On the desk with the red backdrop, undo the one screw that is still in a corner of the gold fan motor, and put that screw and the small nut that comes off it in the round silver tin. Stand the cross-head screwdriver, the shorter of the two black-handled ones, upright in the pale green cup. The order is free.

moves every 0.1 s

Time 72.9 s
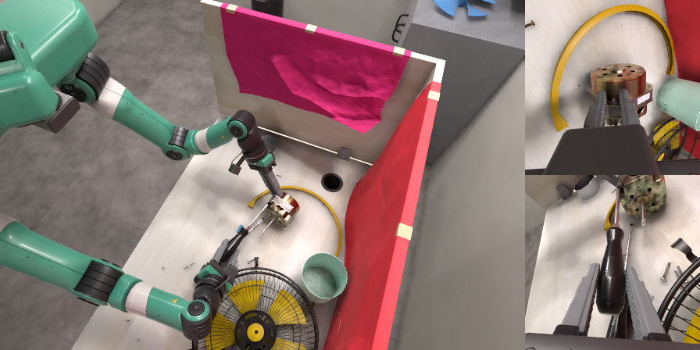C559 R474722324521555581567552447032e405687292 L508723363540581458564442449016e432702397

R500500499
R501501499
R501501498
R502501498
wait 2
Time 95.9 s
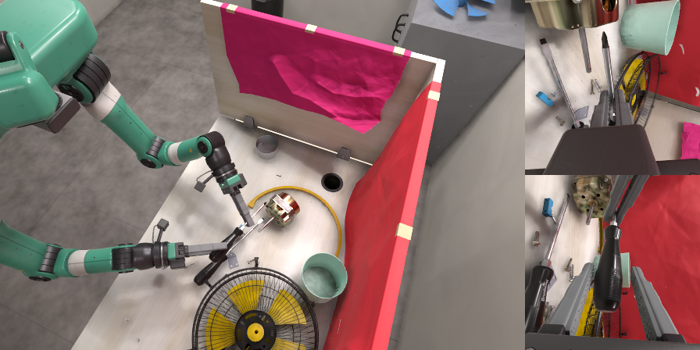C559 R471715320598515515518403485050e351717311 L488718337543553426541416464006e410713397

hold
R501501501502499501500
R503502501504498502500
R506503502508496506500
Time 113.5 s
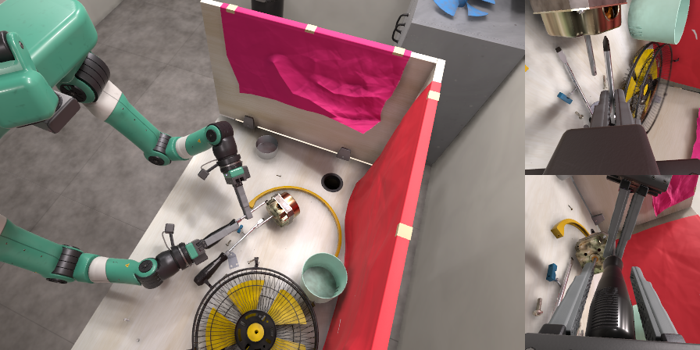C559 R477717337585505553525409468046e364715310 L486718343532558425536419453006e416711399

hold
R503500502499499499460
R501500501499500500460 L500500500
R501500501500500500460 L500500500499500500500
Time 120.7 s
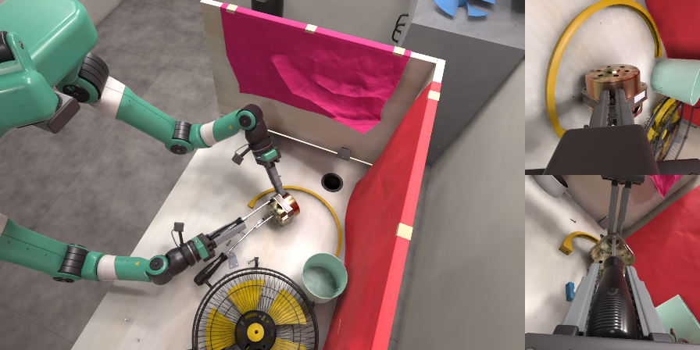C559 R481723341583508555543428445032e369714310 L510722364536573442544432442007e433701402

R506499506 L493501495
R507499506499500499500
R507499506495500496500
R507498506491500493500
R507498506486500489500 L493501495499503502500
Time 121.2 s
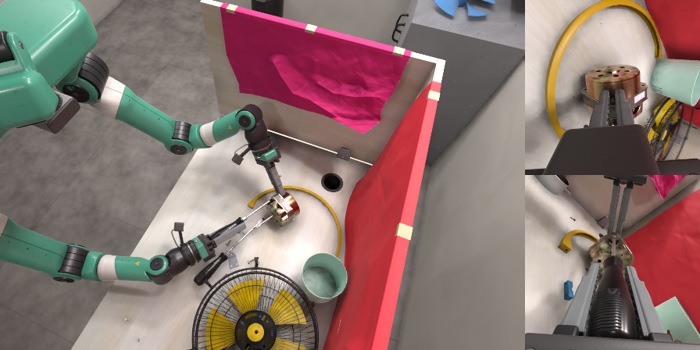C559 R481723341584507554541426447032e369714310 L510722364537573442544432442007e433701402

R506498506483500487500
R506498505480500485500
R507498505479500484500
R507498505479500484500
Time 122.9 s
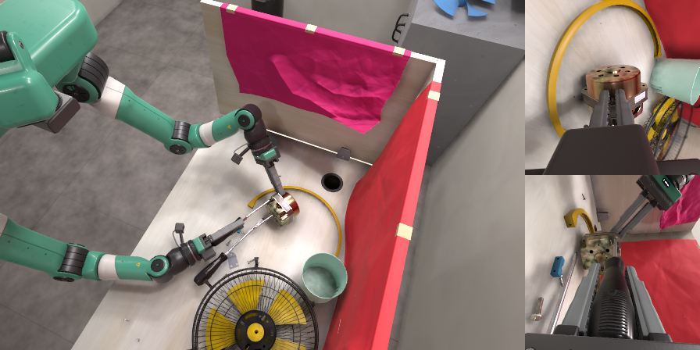C559 R481723341585502553510401489032e369714310 L510722364538571441543430443007e432702403

R507496504496501497500 L494501493486502492500
R507496504496501497500 L494501492485502492500
R507496504496501497500 L494501492486502492500
R507497504 L494501492489503495500
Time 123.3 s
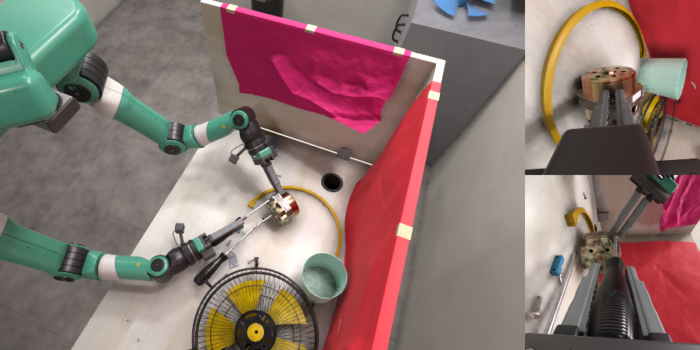C559 R482723341585502553508401491032e369714310 L510722364545558432535419453007e426706405

hold
hold
hold
hold
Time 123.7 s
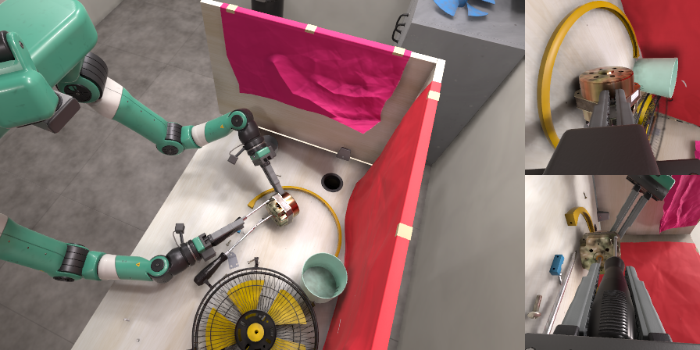C559 R482723341585502553508401492032e369714310 L510722364547554430532416457007e424707405

R504497502505501503500 L495501494500503503500
R502498500511501508500 L496501495501503504500
R499498498517501512500 L498501496504503506500
R497498497519501514500 L500501498505503507500
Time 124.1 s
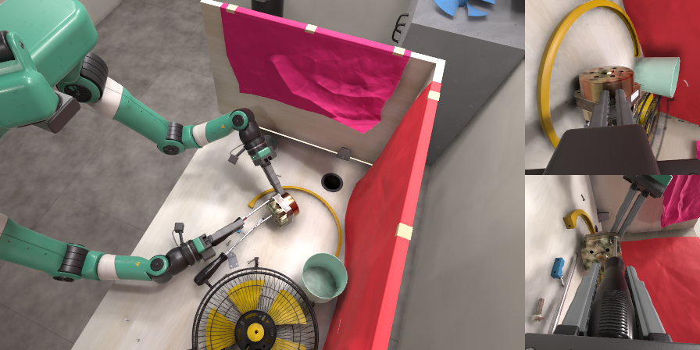C559 R481723341585503553512402486032e368714310 L510722364546555430533416456007e425707405

R495498496520501514500 L500502499508502508500
R494499497523500516500 L500502501510501509500
R495501498532500523500 L500502501512500510500
R496502500542500532500 L499502501513500510500
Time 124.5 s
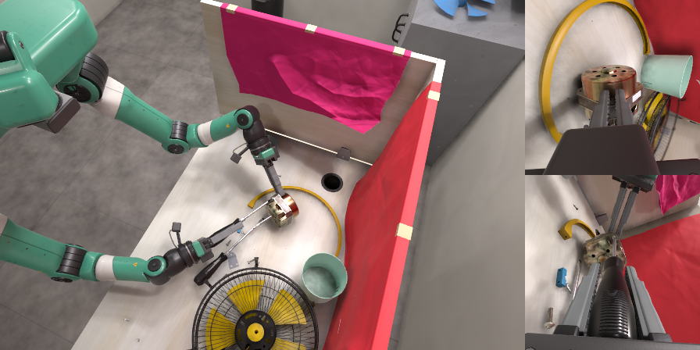C559 R480722340584505553529412462032e367714310 L510722363538565434539424448007e431703404

R497502502551500539500
R497501503557500544500 L500501501506500505500
R496501503560501547500
R496500503561501548500
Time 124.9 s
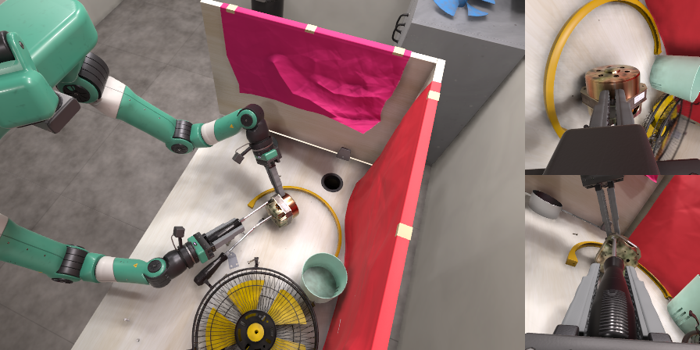C559 R479723341581510558557463426032e368714310 L510722363534572440543431442007e434701403

R497499503559501546500
R498499503553500541500
R499499502538500529500
hold
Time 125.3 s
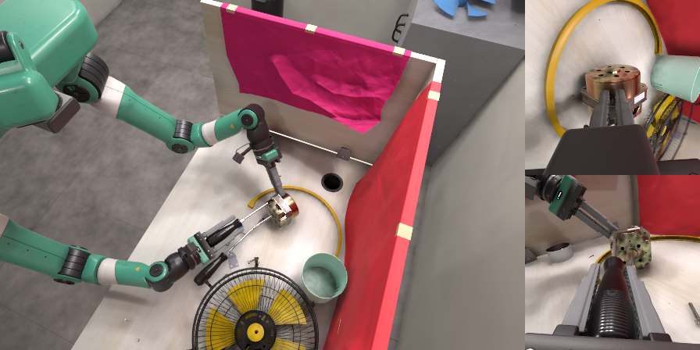C559 R479723341577510563557533425032e371713309 L510722363534573440544432442007e434700402

hold
hold
hold
hold
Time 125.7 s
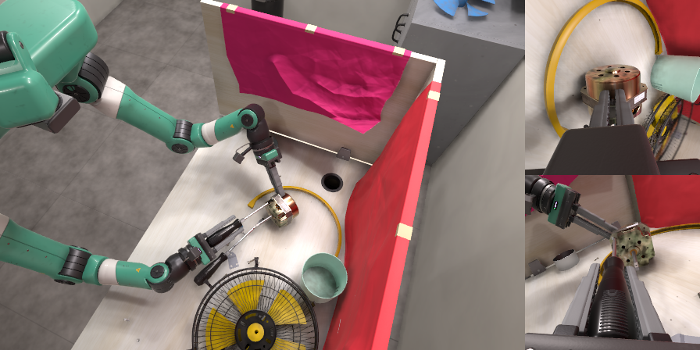C559 R479723341576510564555542428032e371713308 L510722363534573440544432442007e434700402

R499500502500501500500
R498500504
R497501506500502500500
R497501507
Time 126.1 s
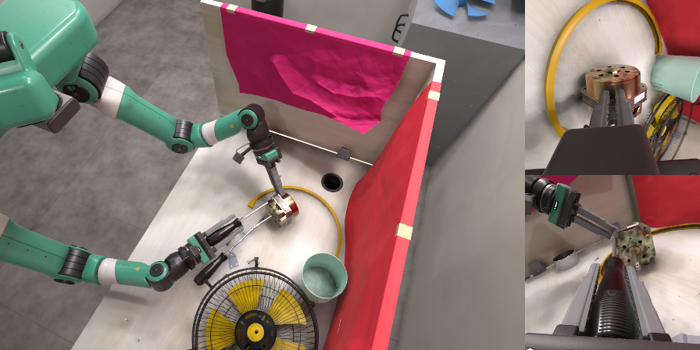C559 R478723342577510563554542427032e370714309 L510722363534573440544432442007e434700402

R498501506
R500501504500501500500
hold
hold
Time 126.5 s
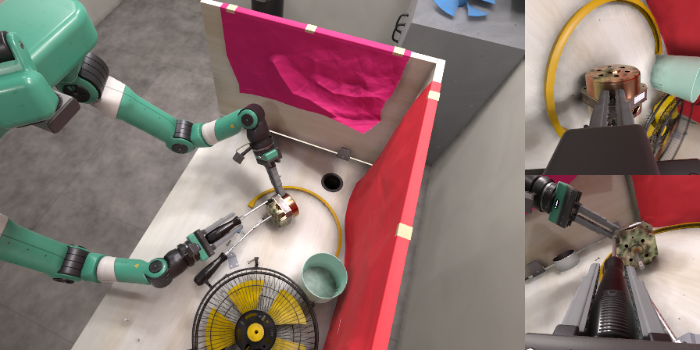C559 R478723344578510562553542427032e369714310 L510722363534573440544432442007e434700402

R500500501
hold
hold
hold
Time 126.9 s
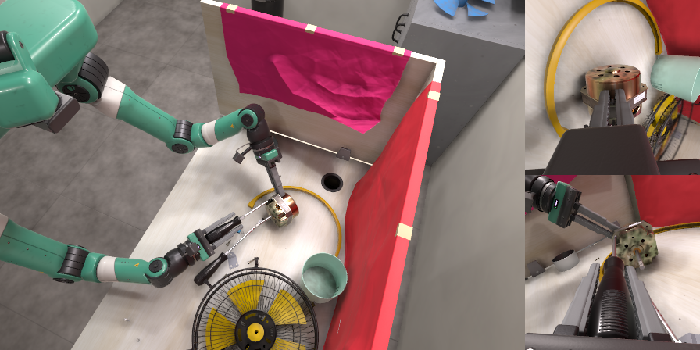C559 R478723344578510562553542427032e369714310 L510722363534573440544432442007e434700402

R500500500
R501500500 L499501501
hold
R502499500 L499501500
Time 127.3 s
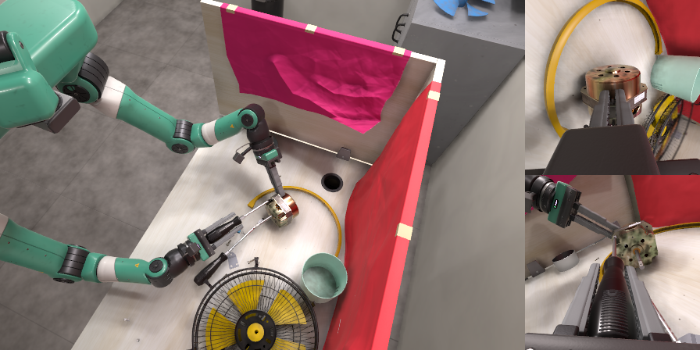C559 R478723344578510562553542427032e369714310 L510722363534573440544432442007e434700402

R502500501 L498501500
R502500502
R504500504 L497501499
R505500505 L496501498
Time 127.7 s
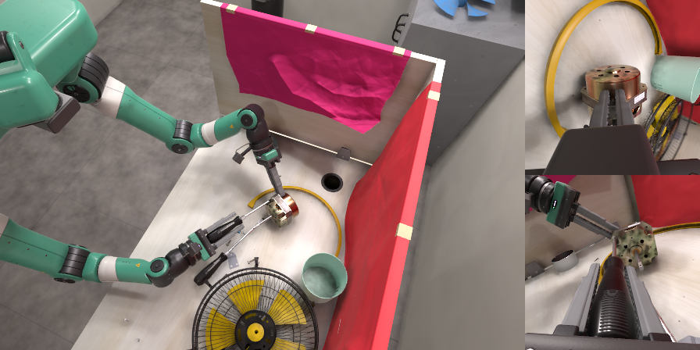C559 R479723344578510562553542427032e370714310 L510722363534573440544432442007e434701402

R506500505
R506500505497500497500 L494501497499501500500
R507500504480500486500 L494501496495501498500
R507500502460500472500 L493501496490502495500
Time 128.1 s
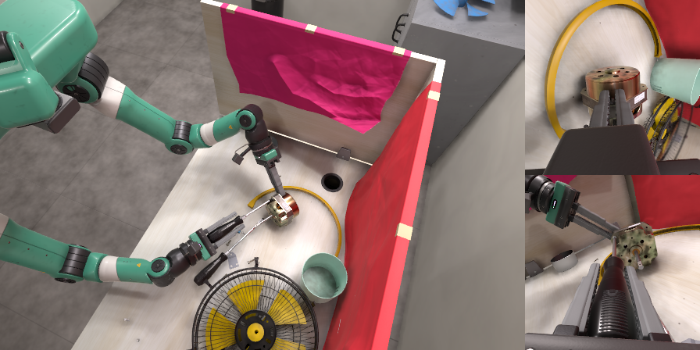C559 R479723344578509562554538425032e370714310 L510722364537572441543431442007e433701402

R508500501443500461500 L493501495485502492500
R509499501434499454500 L493500495482503490500
R510498500433500454500 L494500494482502490500
R509497499437500457500 L496500493484502491500
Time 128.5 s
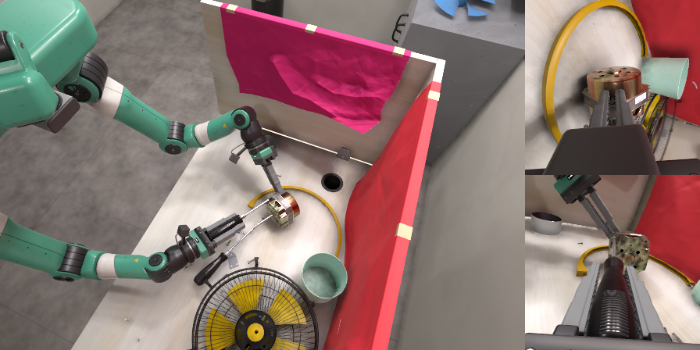C559 R480724344582511556556468424032e368714311 L510723364544559432536419453007e427706405

R506496498454500468500 L498497494488502494500
R501496498472500480500 L499496497492503497500
R498497498 L500496498
R497498497 L501497499498503501500
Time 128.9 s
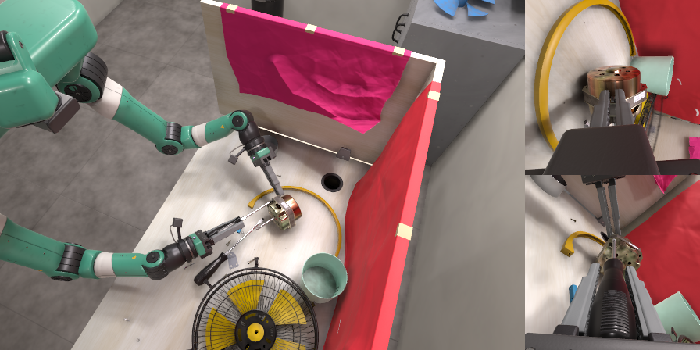C559 R480722342585510551542428444032e366715311 L510722364546549426530413461000e424707406

hold
R497500498
hold
hold
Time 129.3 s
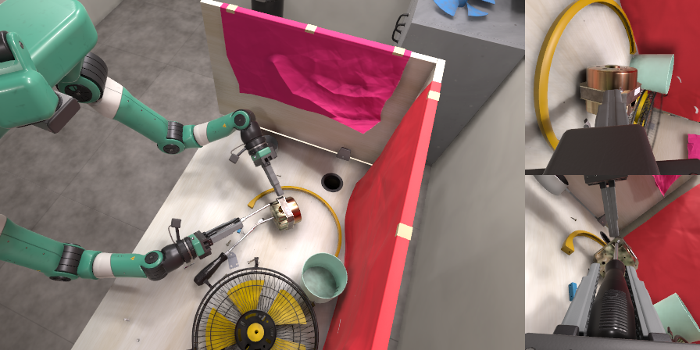C559 R479722342585510552541427445032e366715311 L510723363544550425531413461000e425707406

hold
R500500500
hold
hold
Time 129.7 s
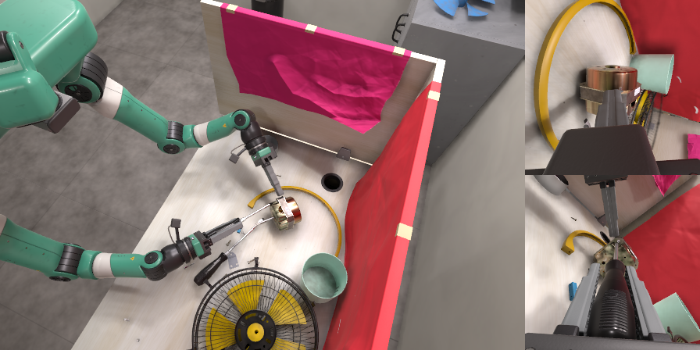C559 R479722342585510552541427445032e366715311 L510723364544550425531413461000e425707406

hold
hold
hold
hold
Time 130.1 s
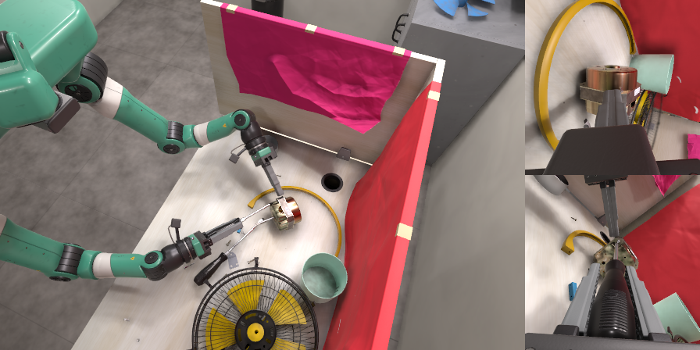C559 R479722342585510552541427445032e366715311 L510723364544550425531413461000e425707406

hold
hold
hold
hold
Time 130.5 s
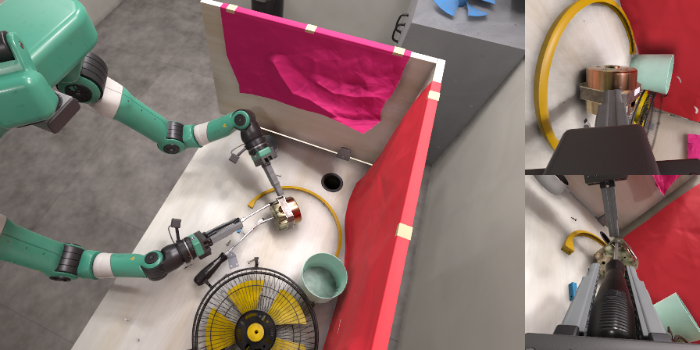C559 R479722342585510552541427445032e366715311 L510723364544550425531413461000e425707406

hold
hold
hold
hold
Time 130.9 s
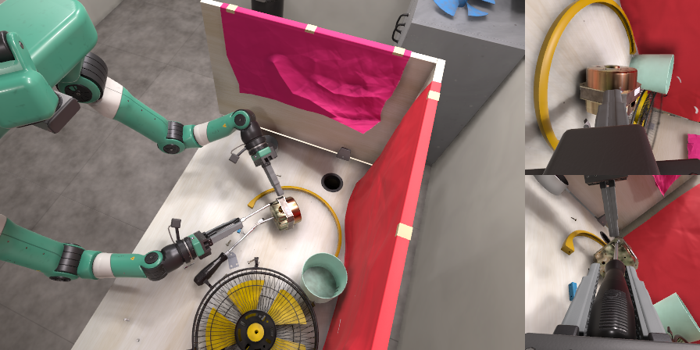C559 R479722342585510552541427445032e366715311 L510723364544550425531413461000e425707406

hold
hold
hold
hold
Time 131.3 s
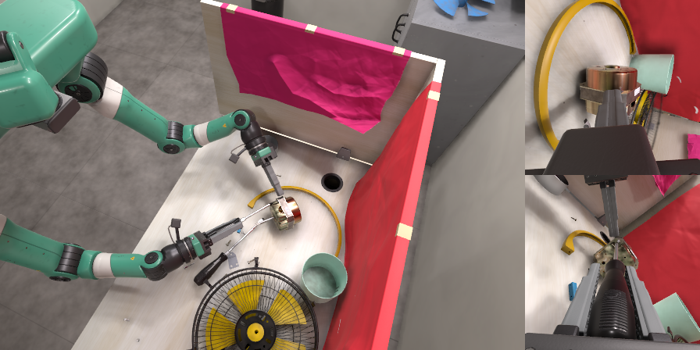C559 R479722342585510552541427445032e366715311 L510723364544550425531413461000e425707406

hold
hold
hold
hold
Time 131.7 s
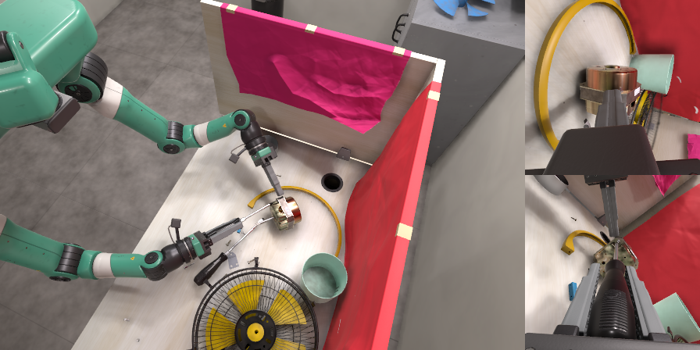C559 R479722342585510552541427445032e366715311 L510723364544550425531413461000e425707406

hold
hold
hold
hold
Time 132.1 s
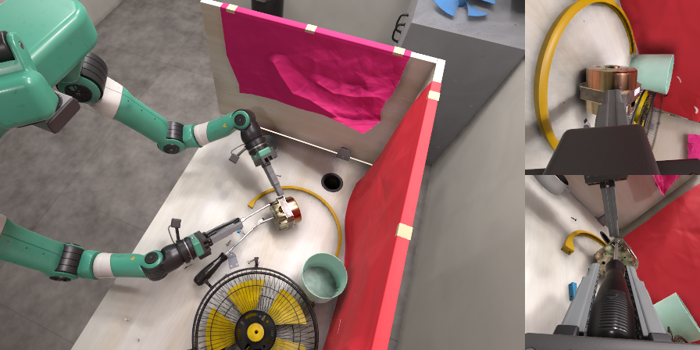C559 R479722342585510552541427445032e366715311 L510723364544550425531413461000e425707406

hold
hold
hold
hold
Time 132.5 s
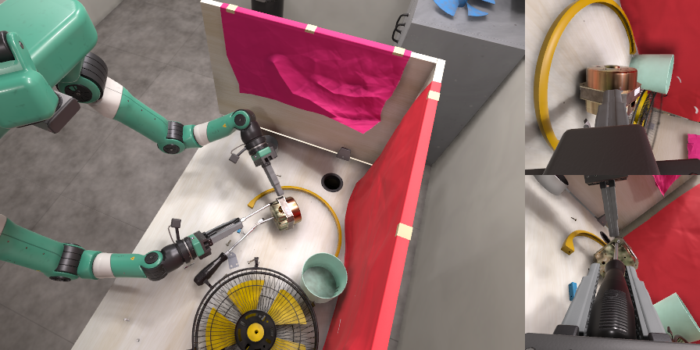C559 R479722342585510552541427445032e366715311 L510723364544550425531413461000e425707406

hold
hold
hold
hold
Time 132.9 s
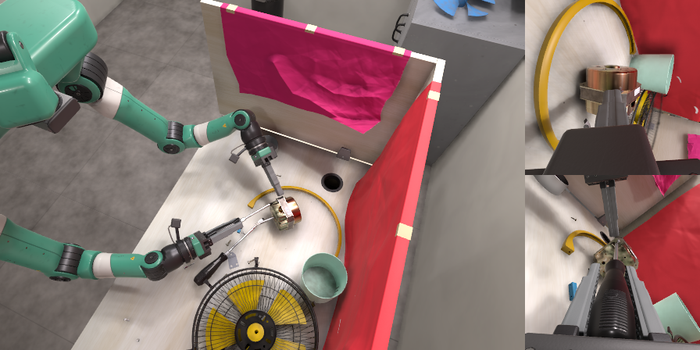C559 R479722342585510552541427445032e366715311 L510723364544550425531413461000e425707406

hold
hold
hold
hold
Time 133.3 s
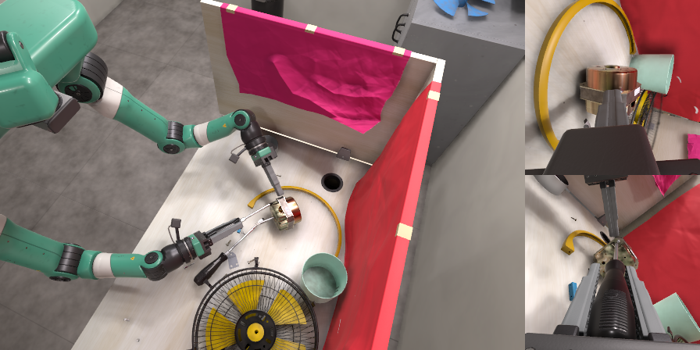C559 R479722342585510552541427445032e366715311 L510723364544550425531413461000e425707406

hold
hold
hold
hold
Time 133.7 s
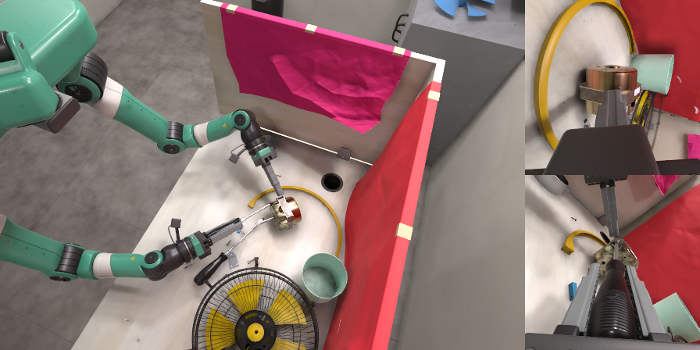C559 R479722342585510552541427445032e366715311 L510723364544550425531413461000e425707406

hold
hold
hold
hold
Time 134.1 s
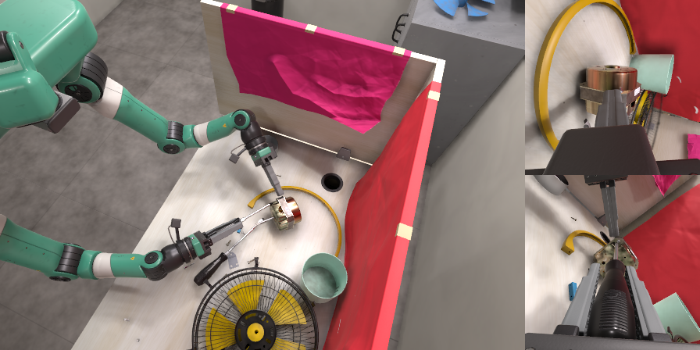C559 R479722342585510552541427445032e366715311 L510723364544550425531413461000e425707406

hold
hold
hold
hold
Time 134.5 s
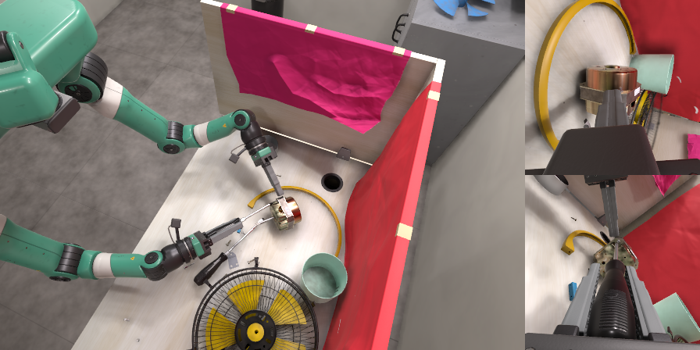C559 R479722342585510552541427445032e366715311 L510723364544550425531413461000e425707406

hold
hold
hold
hold
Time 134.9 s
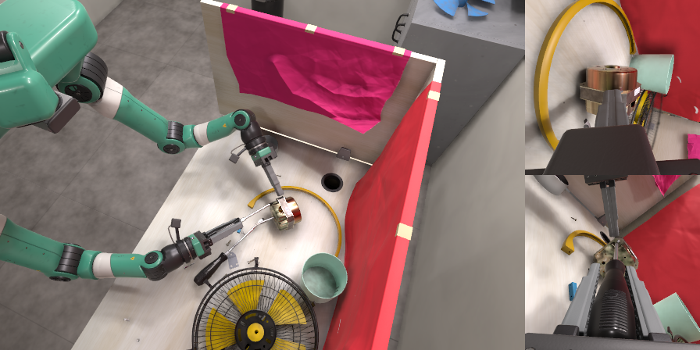C559 R479722342585510552541427445032e366715311 L510723364544550425531413461000e425707406

hold
hold
hold
hold
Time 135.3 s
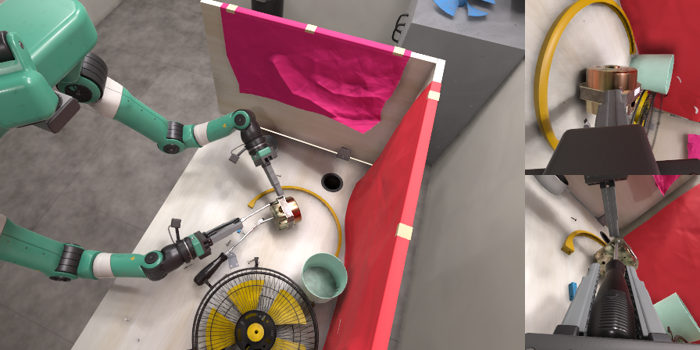C559 R479722342585510552541427445032e366715311 L510723364544550425531413461000e425707406

hold
hold
hold
hold
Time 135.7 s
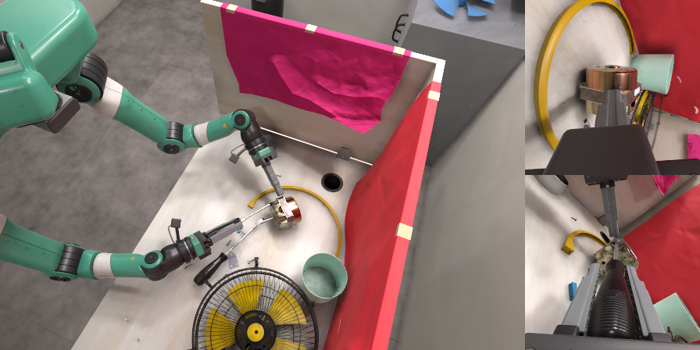C559 R479722342585510552541427445032e366715311 L510723364544550425531413461000e425707406

hold
hold
hold
hold
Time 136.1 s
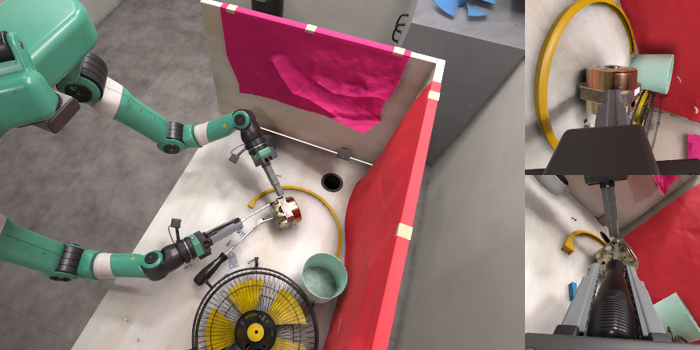C559 R479722342585510552541427445032e366715311 L510723364544550425531413461000e425707406

hold
hold
hold
hold
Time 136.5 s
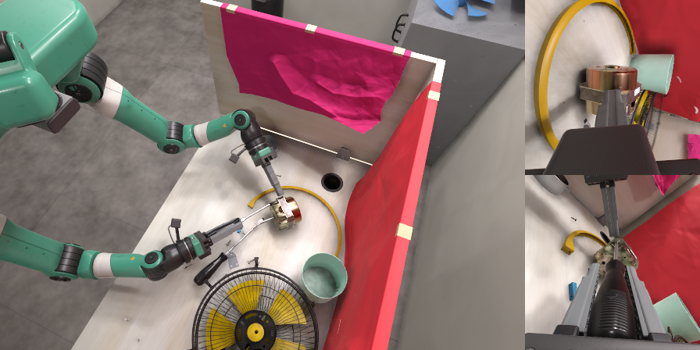C559 R479722342585510552541427445032e366715311 L510723364544550425531413461000e425707406

hold
hold
hold
hold
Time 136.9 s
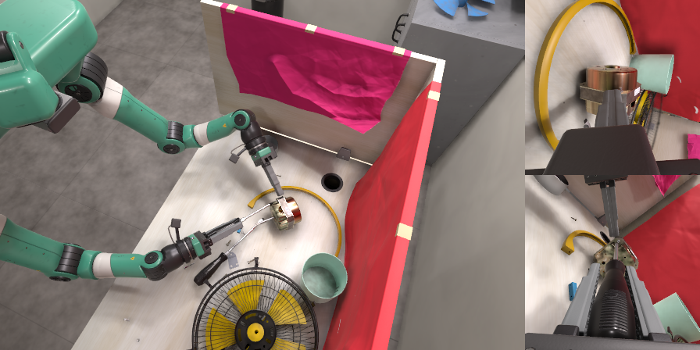C559 R479722342585510552541427445032e366715311 L510723364544550425531413461000e425707406

hold
hold
hold
hold
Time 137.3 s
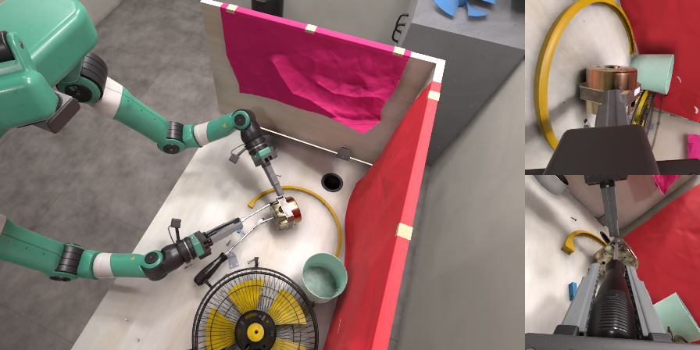C559 R479722342585510552541427445032e366715311 L510723364544550425531413461000e425707406

hold
hold
hold
hold
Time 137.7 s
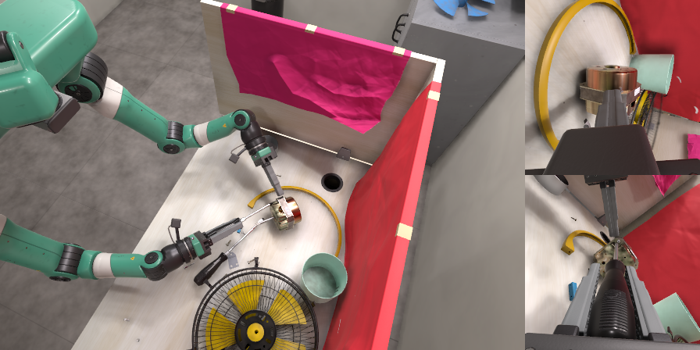C559 R479722342585510552541427445032e366715311 L510723364544550425531413461000e425707406

hold
hold
hold
hold
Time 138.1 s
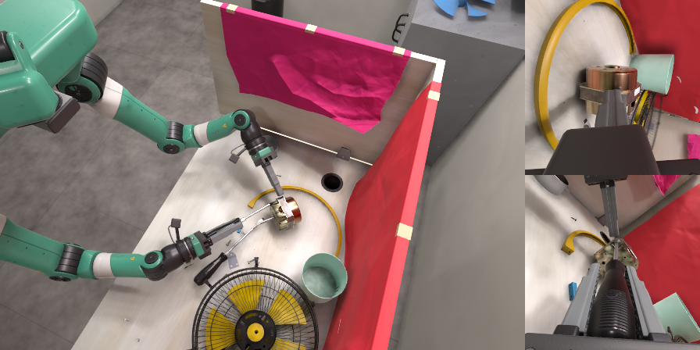C559 R479722342585510552541427445032e366715311 L510723364544550425531413461000e425707406

hold
hold
hold
hold
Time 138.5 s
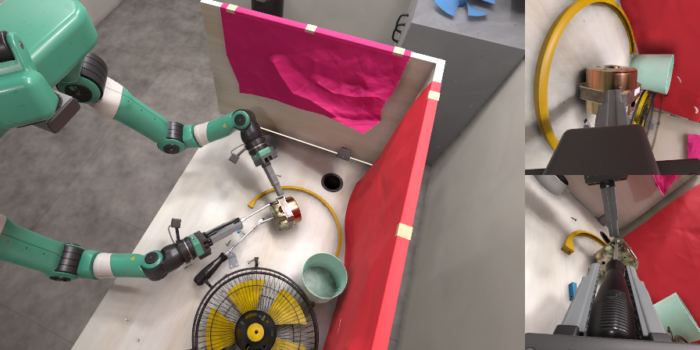C559 R479722342585510552541427445032e366715311 L510723364544550425531413461000e425707406

hold
hold
hold
hold
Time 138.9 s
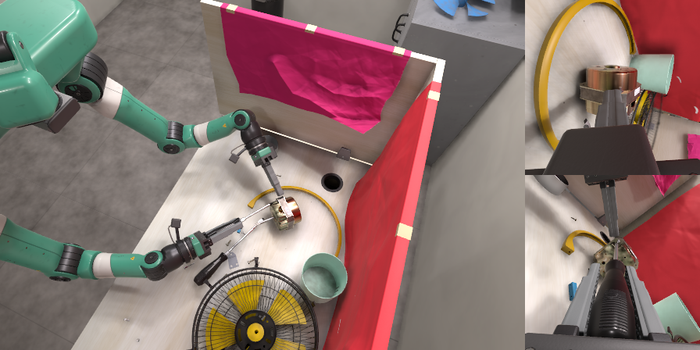C559 R479722342585510552541427445032e366715311 L510723364544550425531413461000e425707406

hold
hold
hold
hold
